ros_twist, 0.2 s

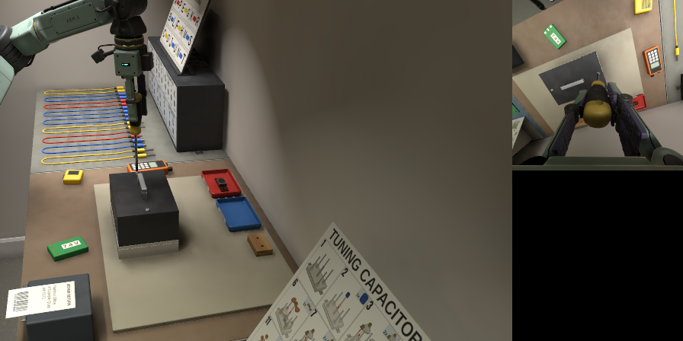R 608 121 288, 4 -2 -100, 35 94 -1, 32. Base. Camera 473 -1078 750, 31 84 -45, 95 -31 7

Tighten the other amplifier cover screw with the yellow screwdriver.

twist: {linear: {x: 0.000, y: 0.002, z: 0.005}, angular: {x: 0.02, y: 0.01, z: -2.18}}
gripper: {position: 0.023}
cmd_vel: {linear: {x: 0.000, y: 0.000}, angular: {z: 0.00}}
